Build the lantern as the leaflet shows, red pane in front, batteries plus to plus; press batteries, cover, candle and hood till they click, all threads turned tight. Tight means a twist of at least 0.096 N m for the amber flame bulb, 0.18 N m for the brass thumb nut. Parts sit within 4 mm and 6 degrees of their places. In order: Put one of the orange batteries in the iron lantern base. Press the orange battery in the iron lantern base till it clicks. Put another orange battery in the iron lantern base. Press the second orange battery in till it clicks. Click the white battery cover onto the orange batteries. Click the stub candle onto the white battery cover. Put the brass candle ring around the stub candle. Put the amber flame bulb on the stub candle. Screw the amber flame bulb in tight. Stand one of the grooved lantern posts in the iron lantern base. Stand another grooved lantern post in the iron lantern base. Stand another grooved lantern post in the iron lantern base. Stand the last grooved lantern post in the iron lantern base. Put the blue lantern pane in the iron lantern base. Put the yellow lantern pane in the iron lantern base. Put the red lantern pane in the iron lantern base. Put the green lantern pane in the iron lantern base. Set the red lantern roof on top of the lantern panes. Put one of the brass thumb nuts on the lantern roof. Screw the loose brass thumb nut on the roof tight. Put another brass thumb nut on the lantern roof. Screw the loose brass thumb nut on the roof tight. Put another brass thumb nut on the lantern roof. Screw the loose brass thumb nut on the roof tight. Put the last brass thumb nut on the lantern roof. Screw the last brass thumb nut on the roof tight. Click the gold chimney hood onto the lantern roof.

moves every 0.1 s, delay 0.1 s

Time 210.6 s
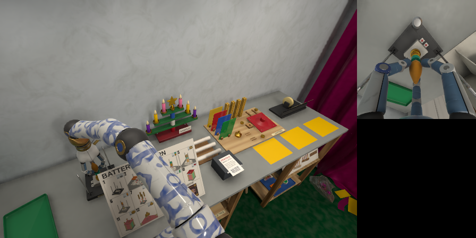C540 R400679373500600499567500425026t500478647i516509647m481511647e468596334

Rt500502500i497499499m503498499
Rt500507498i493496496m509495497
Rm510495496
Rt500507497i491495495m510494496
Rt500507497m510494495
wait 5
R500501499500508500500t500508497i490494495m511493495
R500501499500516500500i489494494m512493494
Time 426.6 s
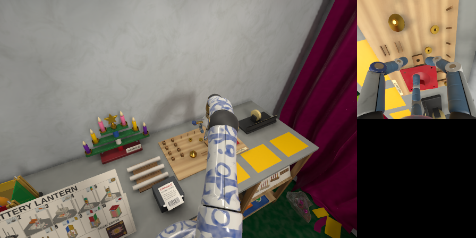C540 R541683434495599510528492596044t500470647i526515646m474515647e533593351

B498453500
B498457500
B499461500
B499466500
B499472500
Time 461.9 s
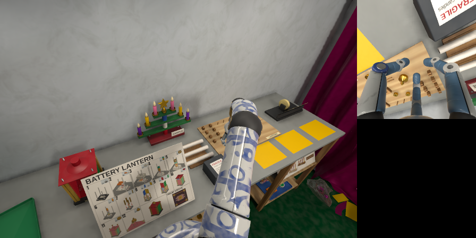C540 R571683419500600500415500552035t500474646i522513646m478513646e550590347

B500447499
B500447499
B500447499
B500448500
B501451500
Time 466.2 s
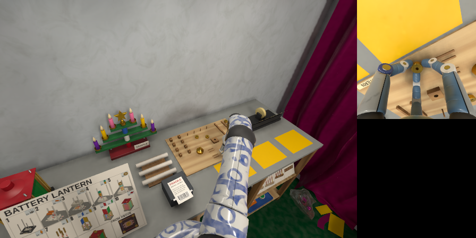C540 R572707420499600500416499554023t500482647i518510647m482510646e551607351

Rt500501499i499499499m501500499
Rt500505498i494496498m504497498
Rt500509497i490494496m508495496
Rt500507497i492495496m506496497
Rm506496497
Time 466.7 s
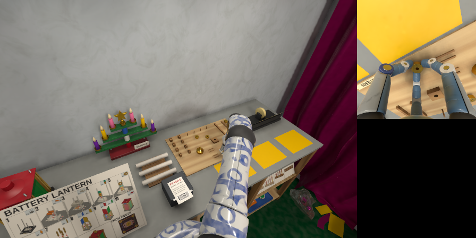C540 R572707420499600500416499554020t500484647i517510646m484510646e551607351

hold
Rm507496497
hold
hold
R494491499500498500500
R485482498500496500500
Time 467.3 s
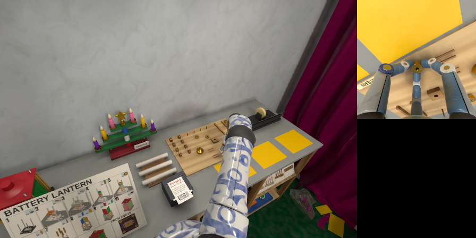C540 R572707420499600500416499554020t500484646i517510646m484510646e551607351

R470478497500493500500t500507497i492495496m507495496
R457479496500489500500
R450480495500487500500
R450481495500488500500t500508497i491494496m508494496
R450481495499488500500t500509496i490494495m509494496
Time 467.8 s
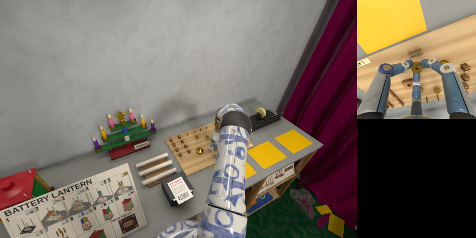C540 R552695418499600501408499538020t500484646i517510646m484509646e544591349

R450481495499487500500
R449481495499487500500t500506497i493495497m505496497
R450481495499487500500
R450481496500488501500
R450482496500488501500
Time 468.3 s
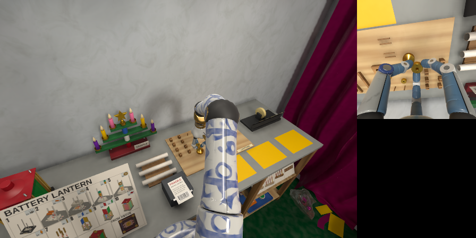C540 R525685415500600500401500515020t500484646i517510646m484509646e531579347

R450481496499487500500
R450481495499487500500
R450481495500488500500
R450481495500488500500
R450481496500487500500
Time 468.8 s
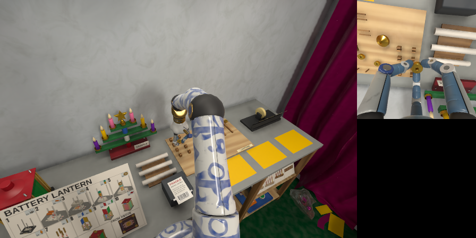C540 R498674412500600501400500492020t500484646i517510646m484509645e519573344

R450482496500487500500
R449481496500488500500
R450481496500488500500
R450482496500487501500
R450482495499487501500
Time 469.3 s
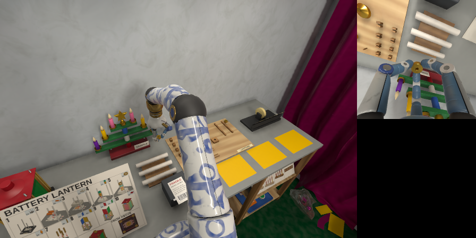C540 R471663410500600501405500469020t500484646i517510646m484509645e507572342

R450482495500488500500
R449481496500488500500
R449481495500487500500
R452483496500488500500
R462487497500491500500t500508497i492494496m507495497
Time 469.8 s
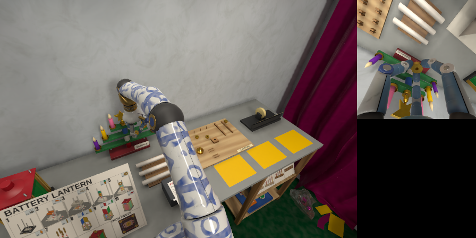C540 R444652407500600500415500448020t500484646i517510646m484509645e493578341

R475492498500494500500i491493495m508495496
R488496499t500509496i490493495m509494496
hold
hold
R501502500500499500500
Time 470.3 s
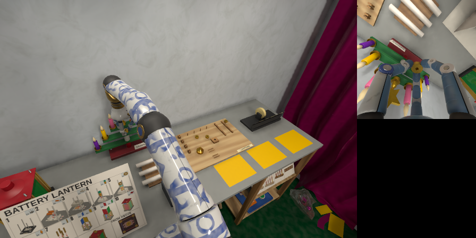C540 R435649406500600500419500442020t500484646i516510646m484509646e483586341

hold
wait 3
B500501500
B500505500
B500511500
B500518500
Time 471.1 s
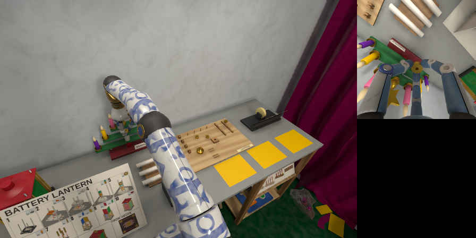C540 R435649406500600500419500441020t500484646i516510646m484509646e483586341

B500524500
B500529500
B500534500
B500539500
B499543500
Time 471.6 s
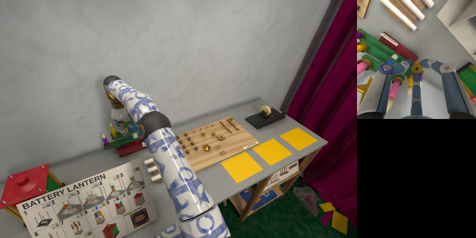C540 R435649406500600500419500441020t500484646i516510646m484509646e483586341

B499547500
B500551500
B500553501
B500554501
B499556500
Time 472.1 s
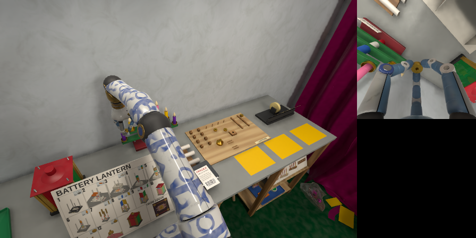C540 R435649406500600500419500441020t500484646i516510646m484509646e484586341

B499557500
B500556500
B500555500
Ri491492495 B500554500
B500552500
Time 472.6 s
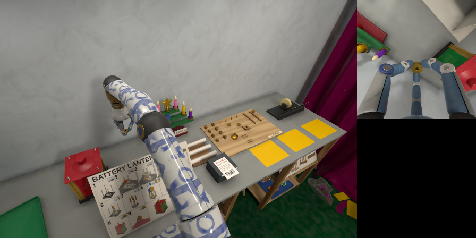C540 R435649406500600500419500441020t500484646i516510646m484509646e484586341

B499548500
B499545500
B500541500
B500537500
B500531501
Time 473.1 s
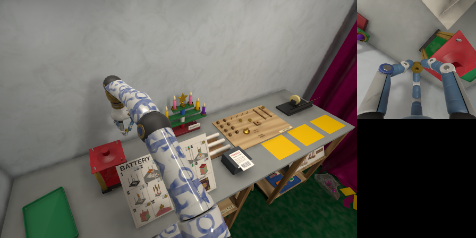C540 R435649406500600500419500441019t500484646i517509646m484509646e484586342

B500526500
B500520500
B500514500
R501500500 B500508500
hold
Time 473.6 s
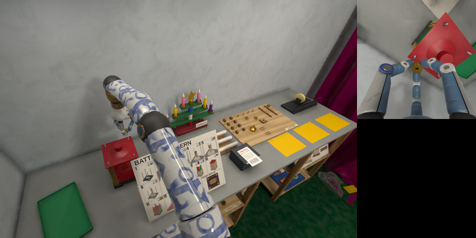C540 R435649406501600500419500441019t500484646i517509646m484509646e484586341

hold
hold
R501515503500500499500
R501526506501500498500i490494496m507494497
R500521505
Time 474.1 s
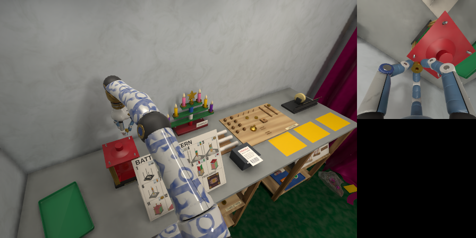C540 R435651407501600500419501441019t500484646i517509646m484509646e483588342

hold
hold
hold
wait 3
R500502500
R501503500
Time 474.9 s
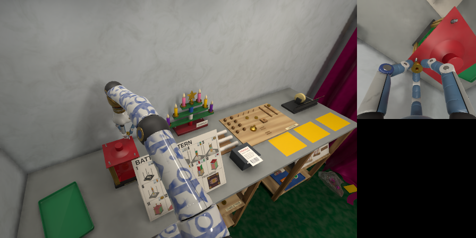C540 R435656408502600501419502441020t500484646i516510646m484509646e482590342

R502504500499500501500
R502505500499500502500
R501506501499500502500i491492495m509494496
R501505501
R501505500
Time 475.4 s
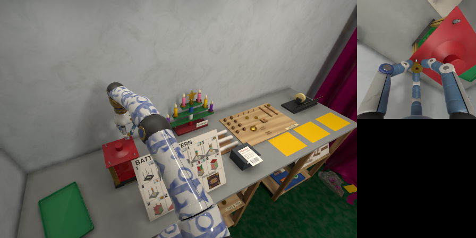C540 R435658408500600499419500441020t500484646i516509646m484509646e484591343

R501504500
R501504500
R500504500
R500505500
R500506499
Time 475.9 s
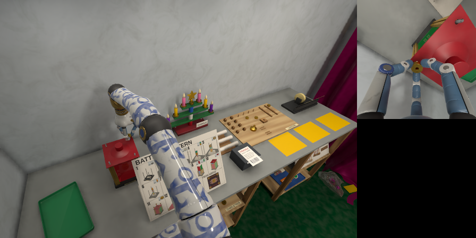C540 R436660408500600499419500441019t500484646i517509646m484509646e484591343

R501506499
R501506500
R500505500
Rt500508496i491494495m507495496
R500501500t500509496i490494495m508494496
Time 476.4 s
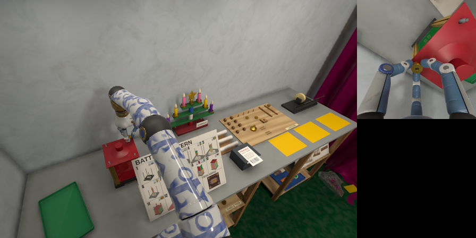C540 R436662408500600499419500441020t500484646i517509646m484509646e484591344

hold
hold
hold
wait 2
R501501500500513500500t500510495i489492494m510493495
R501501500500528500500t500511495m511493494
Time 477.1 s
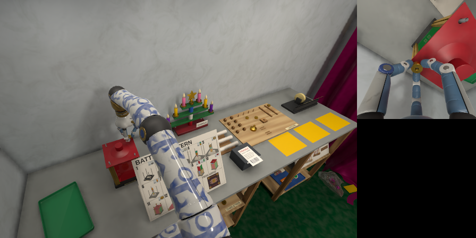C540 R436662408500600499418500443019t500484646i516509646m484509646e484591344

R501501499500541500500i488492493
R501501499500550500500
R500501499500555499500
R500501499500556499500m511492494
R500501499500556500500
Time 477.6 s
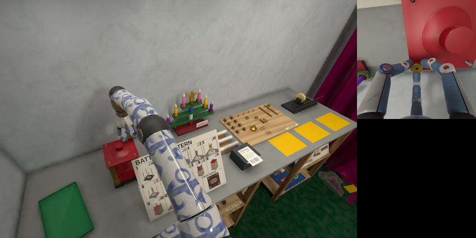C540 R436662408500600499403500524019t500484646i516509646m484509646e483590342

R500501499500556500500
R500501499500556500500
R500501500500555500500
R500501500500555500500
R500501500500556500500
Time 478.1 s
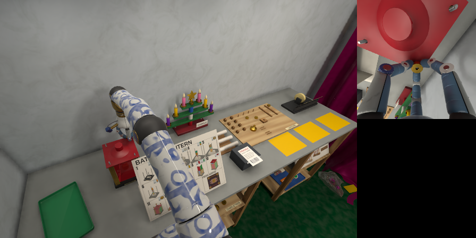C540 R436662408499600499470500596019t500484646i517509646m485509646e480589341

R500501500500556500500
R500501500500555500500
R500501500500555500500i487494494m509492495
R500501500500556500500
R500501501500556499500
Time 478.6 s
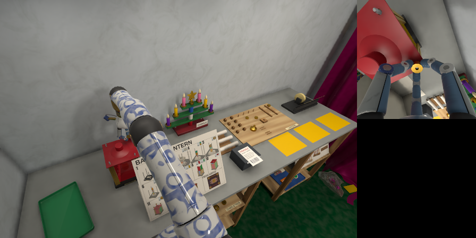C540 R435662408498600500567501574019t500484646i517509646m484509646e478588339

R500501501500556499500
R500501501500556500500
R501501501500555500500
R501501501500555499500t501511495i488492494m511492494
R501501501500554499500
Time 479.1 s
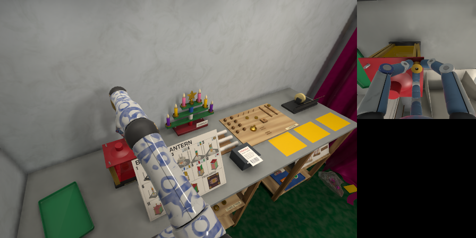C540 R435662408499600500598501481019t500484646i516509646m483508646e475589337

R501501501500544500500
R501501501500531500500t500509496i491494495m509494495
R501501501500516499500t500503499i497498499m503498499
Rt500499500i501500500m499500500
Rt500499500i501501500m499500500
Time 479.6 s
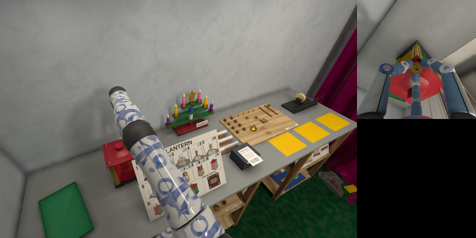C540 R435662408500600500571500429020t500483647i516510646m482509646e473590337

Rt500498500i502501500m499500500
Rt500498500i503501500m499501500
Rt500497500m499501500
Ri501500500m499501499
hold
hold
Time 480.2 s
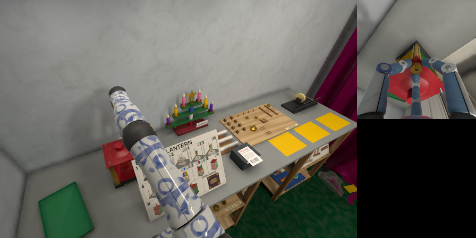C540 R435663408500600500571500430028t500479647i519511646m480510646e473591337

Rt500499500m501500500
Ri501500500
Rt500499500m501501501
hold
Ri501501500
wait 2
R499500499500487501500
R498500498499471501500
R499500498500457500500
R500501499500448500500
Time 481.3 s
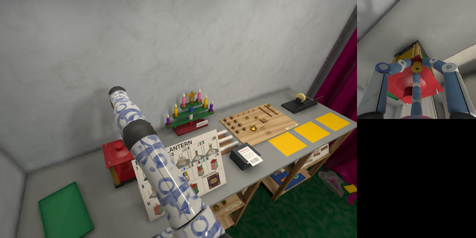C540 R435662408499600500584501446029t500477647i520512646m480511647e474590337

R501500500500444500500
R501501500500443501500
R500501500500443501500
R500501500500442500500
R501501499500442500500
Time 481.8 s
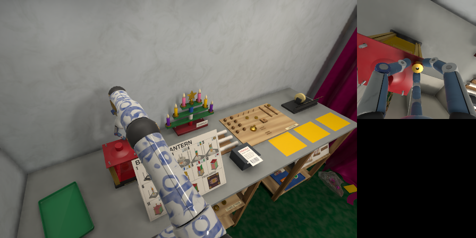C540 R435662408499600500591501542029t500477647i520512646m480511647e476589338

R501501499500443500500
R501501500500443501500
R500501500500443501500
R501501500500443500500
R501501500500442500500
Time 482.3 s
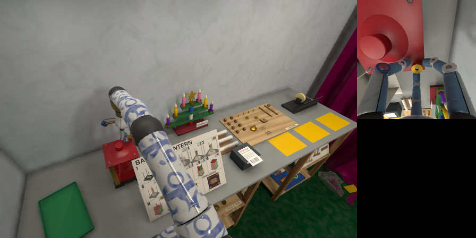C540 R435662408499600500507500600029t500477647i520512646m480511647e479588339

R500501500500442500500
R500501500500443500500
R500501500500443500500
R500501500499442500500
R501501501499442500500
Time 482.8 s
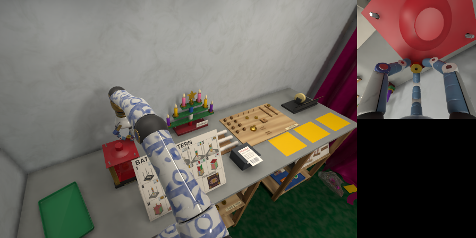C540 R435662408499600500416499554029t500477647i520512646m480511647e481589341

R500501501500443501500
R500501500500443501500
R500501500500442500500
R499501500500443500500
R499501500500443501500
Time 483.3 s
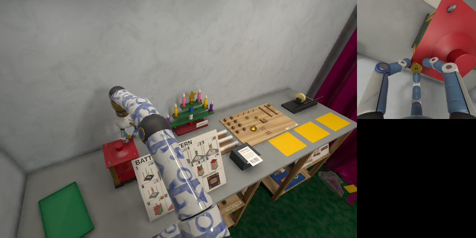C540 R435662408499600499412499452029t500477647i520512646m480511647e484591343

R500501500500443501500
R500501501501445500500
R500501500501455500500
R500501500500469500500t500504500i498499501m503498500
R500501500500484500500t500506500i497498501m505497500
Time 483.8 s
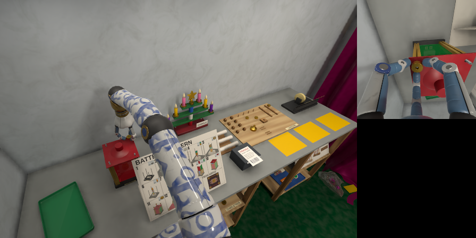C540 R435662408500600500491500400029t500477647i520512646m480511647e485591344

R500501500500494500500i496498500
Rt500506500i495497500m505497500
Rt500502499i497498499m502499499
R500501500t500506497i493495496m508496496
Rt500510495i488492493m513493493
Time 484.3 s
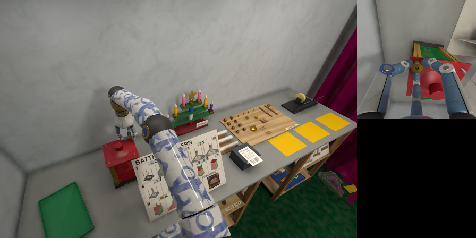C540 R435662408500600500506500400022t500483647i518511648m484509648e486592345

Rt500512494i485491492m515491491
Rm514491492
hold
hold
Ri487491493
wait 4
R500500500500514500500
R501500499500529500500
R501500499500542500500
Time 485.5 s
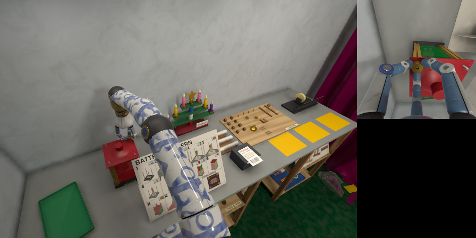C540 R435662408499600500492500400019t500484646i517509647m486509646e485592344

R501500499500552500500
R501500499500557500500
R501500499500558499500
R501500499500557499500i486493493m512490493
R501500498500557500500
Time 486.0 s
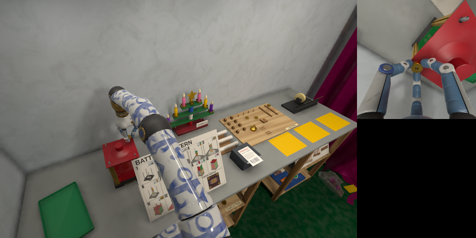C540 R435662408500600500413500451019t500483647i517509647m486509646e484590343

R501500498500558500500
R500500498499558500500
R500501498499557500500
R500501498500557500500
R500500498500557499500i488491493m513491492
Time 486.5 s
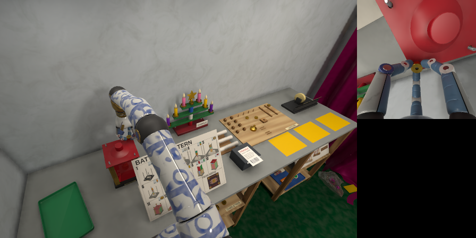C540 R435662408499600500421499561019t500483647i516510646m485509647e481589341

R499500498500558499500
R499501498500558500500
R499500498500557500500e499499499
R499500498500557500500
R499500499500558500500
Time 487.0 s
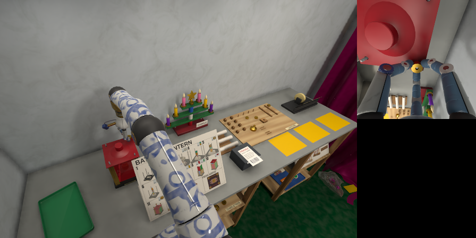C540 R435662408500600500504500600019t500484646i516510646m485509646e479589340

R498500499500558500500
R498500499500557500500
R499500499500557500500
R499500500500558500500
R499500500500558500500
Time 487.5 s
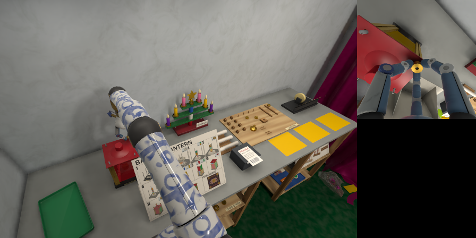C540 R435662408499600500590501545019t500484646i517510646m485509646e477589338

R499500500500557500500
R499500500500557499500
R499500500500555499500
R499500500500545500500
R500500500500532500500t500508496i490494495m509492494
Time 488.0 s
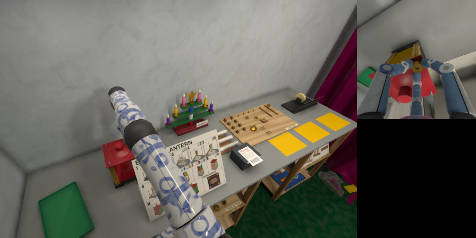C540 R435663408499600500584500446019t500484646i517510647m485509646e474590337

R500500500500517500500t500503499i496498499m503497499
R500500500t500499500i500501500m499500500
Rt500499500i501501500m499501500
Rt500498500m498501500
Rt500498500i501501500m498501500
Rt500497500i502501500m497501500
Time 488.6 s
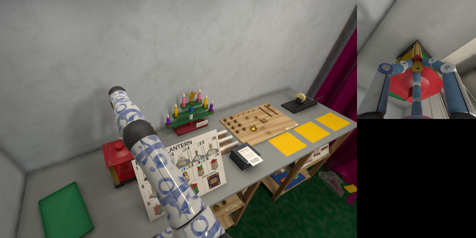C540 R435662408499600500571500430025t500481647i519511647m483511647e474591337

hold
Rt500497500
Ri500500499
Rm499500500
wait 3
R501501500500486500500
R501501500500471500500
R500501500500458500500
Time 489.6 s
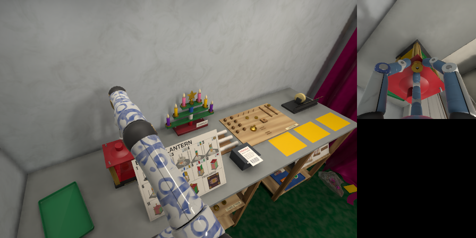C540 R435662408499600500576500435030t500477647i520512646m480511647e474591337

R500501500500449500500
R500501499500444501500
R500500499500442501500
R501500499500442501500
R500501500500443501500
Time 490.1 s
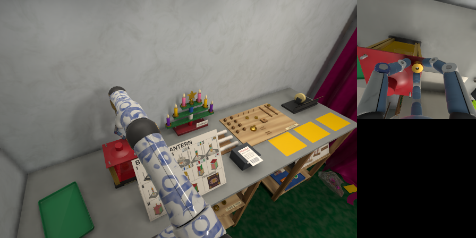C540 R435662408499600500597501522030t500477647i520512646m480511647e476589338

R500502500500443500500
R501502500500442500500
R501501499500442500500
R501500499500443501500
R501501500500443501500
